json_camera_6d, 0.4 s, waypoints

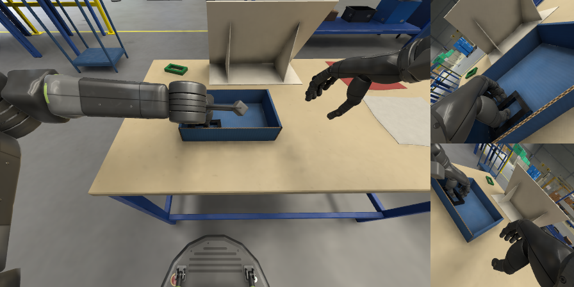R 261 -95 351, -4 51 86, -43 -79 45, 51, tips 15 14 124, 21 80 125, 4 80 125, -13 81 122, -27 83 110. L -26 -76 489, 1 46 89, -8 89 -45, 23, tips 15 -27 124, 21 -65 126, 4 -65 125, -13 -65 121, -27 -65 110. Base. Head 0 39. Camera 375, 0 -58 -82
{"right": {"position": [0.261, -0.095, 0.351], "rotation": [-0.903, 0.352, -0.246, -0.428, -0.786, 0.447], "gripper": 0.051, "thumb": [0.015, 0.014, 0.124], "index": [0.021, 0.080, 0.125], "middle": [0.004, 0.080, 0.125], "ring": [-0.013, 0.081, 0.122], "little": [-0.027, 0.083, 0.110]}, "left": {"position": [-0.026, -0.076, 0.489], "rotation": [0.997, 0.063, -0.048, -0.078, 0.887, -0.455], "gripper": 0.023, "thumb": [0.015, -0.027, 0.124], "index": [0.021, -0.065, 0.126], "middle": [0.004, -0.065, 0.125], "ring": [-0.013, -0.065, 0.121], "little": [-0.027, -0.065, 0.110]}, "base": [0.000, 0.000, 0.000], "head": [0.000, 0.682]}

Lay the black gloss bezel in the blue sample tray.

{"right": {"position": [0.261, -0.095, 0.351], "rotation": [-0.903, 0.352, -0.246, -0.428, -0.785, 0.448], "gripper": 0.052, "thumb": [0.015, 0.013, 0.124], "index": [0.021, 0.081, 0.125], "middle": [0.004, 0.081, 0.125], "ring": [-0.013, 0.081, 0.122], "little": [-0.028, 0.083, 0.110]}, "left": {"position": [-0.026, -0.088, 0.471], "rotation": [0.997, 0.063, -0.048, -0.077, 0.887, -0.455], "gripper": 0.024, "thumb": [0.015, -0.027, 0.124], "index": [0.021, -0.065, 0.126], "middle": [0.004, -0.065, 0.125], "ring": [-0.013, -0.065, 0.121], "little": [-0.027, -0.068, 0.110]}, "base": [0.000, 0.000, 0.000], "head": [0.001, 0.681]}
